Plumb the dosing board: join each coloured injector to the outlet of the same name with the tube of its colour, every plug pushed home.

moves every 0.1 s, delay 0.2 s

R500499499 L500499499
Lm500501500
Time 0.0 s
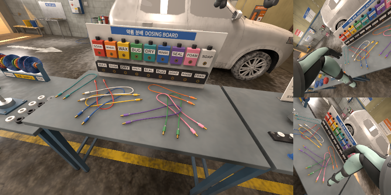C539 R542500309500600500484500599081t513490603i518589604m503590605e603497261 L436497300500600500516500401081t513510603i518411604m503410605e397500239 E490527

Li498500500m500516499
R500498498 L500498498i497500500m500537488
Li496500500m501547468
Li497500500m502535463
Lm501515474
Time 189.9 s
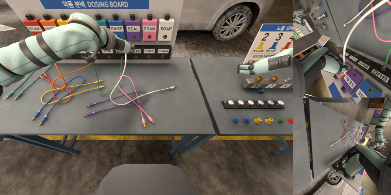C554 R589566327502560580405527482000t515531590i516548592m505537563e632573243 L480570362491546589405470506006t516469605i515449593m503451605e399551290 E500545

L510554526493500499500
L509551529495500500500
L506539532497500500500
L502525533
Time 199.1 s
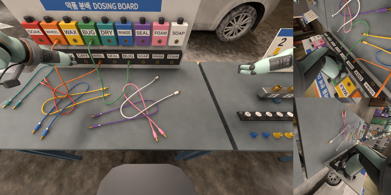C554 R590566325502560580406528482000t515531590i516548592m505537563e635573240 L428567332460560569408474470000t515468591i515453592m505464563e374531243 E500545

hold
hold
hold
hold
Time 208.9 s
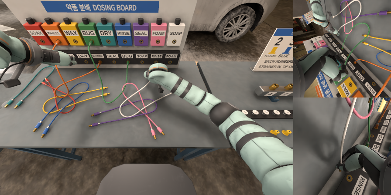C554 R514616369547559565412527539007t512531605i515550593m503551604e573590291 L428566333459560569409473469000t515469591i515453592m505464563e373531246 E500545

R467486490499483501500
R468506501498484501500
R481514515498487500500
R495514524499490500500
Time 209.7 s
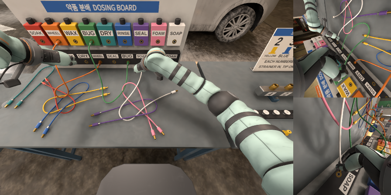C554 R497606372515563576404527497007t512531605i515550593m503551604e568582296 L428566333459560569409473469000t515469591i515453592m505464563e373531246 E500545

R501498499
hold
R501498500
R501497503496500500500
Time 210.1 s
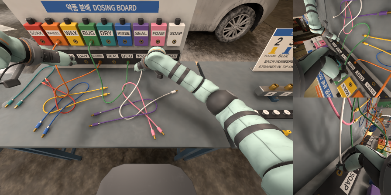C554 R497606375515562577404527497007t512531605i515550593m503551604e567581296 L428566333459560569409473469000t515469591i515453592m505464563e373531246 E500545

R500497506493500500500
R500498506495500500500
R501498504
R502498503
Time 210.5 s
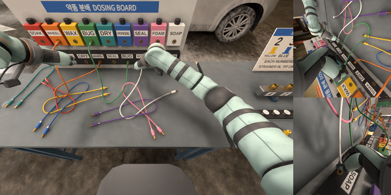C554 R497606376515566573404527496007t512531605i515550593m503551604e564578298 L428566333459560569409473469000t515469591i515453592m505464563e373531246 E500545

R501498502
R501498502
R501498503
hold
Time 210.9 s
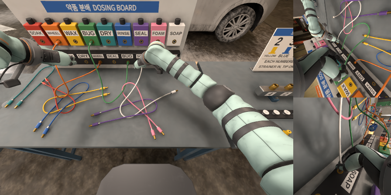C554 R497606378515568572404527495007t512531605i515550593m503551604e563577298 L428566333459560569409473469000t515469591i515453592m505464563e373531246 E500545

Rt501513496m501498502
Rm502497503
Rt501513496m502494502
Rm502491500
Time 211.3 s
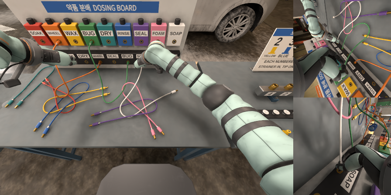C554 R496606379515568572404526495007t513532605i515551593m503552606e562577299 L428566334459560569409473469000t515469591i515453592m505464563e373531246 E500545

Rt500512496m501489497
R502500503
R503500505
R504500507
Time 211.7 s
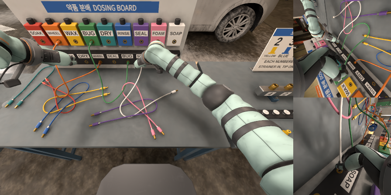C554 R496606379515568572404526495007t514531605i516550592m505551609e562576299 L428566334459560569409473469000t515469591i515453592m505464563e373531247 E500545

R504500507
R504500507500501500500
R505500509
R505501510t498513496
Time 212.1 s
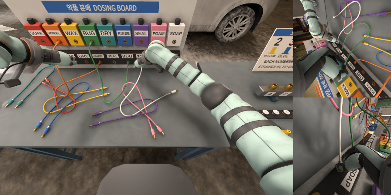C554 R497606381515568572404526495007t514531605i516550592m505551609e561576299 L428566334459560569409473469000t515469591i515453592m505464563e373531247 E500545

R506502512t497513495
R507502513t496514495
R507502514
hold
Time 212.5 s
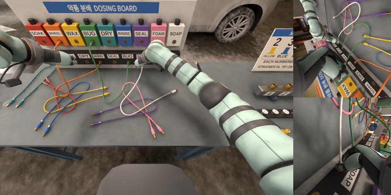C553 R497606384515568572404526495006t515531605i516549590m505550608e559575301 L428566334460560569409474469000t515469591i515453592m505464563e373532249 E500545

hold
hold
hold
R507499506
R506499501
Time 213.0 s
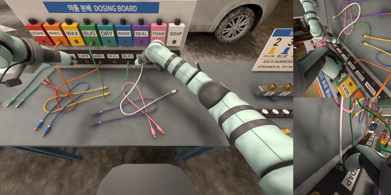C553 R497607385515568572404526495006t514531605i516549589m505550608e558575301 L428566334460560569409474469000t515469591i515453592m505464563e373532249 E500545

R505499498
R505498495
R504497495t500513496
Rt502512496
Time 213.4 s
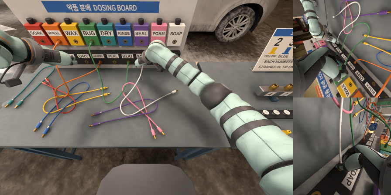C554 R497607382515568572404526495007t513531605i516550591m505551609e560575299 L428567334460560569409473470000t515469591i515453592m505464563e373532247 E500545

Rt504512496
R503497497500500500500
Ri500498500
Rt501496500i500499500m500499500
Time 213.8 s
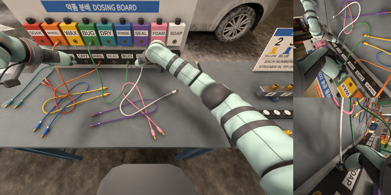C554 R497606381515568572404527496007t514532605i516551593m505552609e561576298 L428566333459560569409473469000t515469591i515453592m505464563e373531246 E500545

Rt501479500i500500499m500499500
Rt503477500m500499500
Rt500478498i500499499m500498499
Rt498489499i500499500m500497499
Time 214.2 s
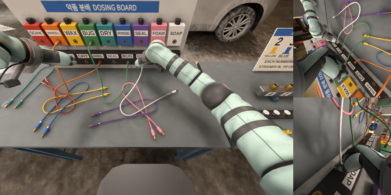C554 R498606381515568572404526496018t515522605i516551593m505554610e561576299 L428566333459560569409473469000t515469591i515453592m505464563e373531246 E500545

Rt497497499
Rt498502500
hold
Rt500502501
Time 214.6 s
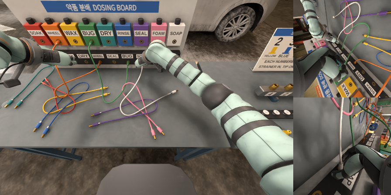C554 R498606381515568572404526496033t514508604i516551593m504554610e561576299 L428566333459560569409473469000t515469591i515453592m505464563e373531246 E500545

Rm501496499
Rm501497499
hold
Rm500497499
Re500496501
Re504487504
Re507479507
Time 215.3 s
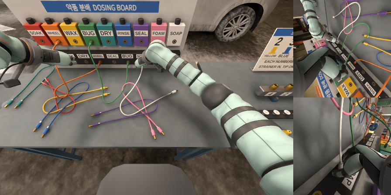C554 R497606381515568572404526496030t513510605i516551593m505554610e561576299 L428566333459560569409473469000t515469591i515453592m505464563e373531246 E500545

R502498499e506475507
Re504474506
Re502473505
R502498498e500474505
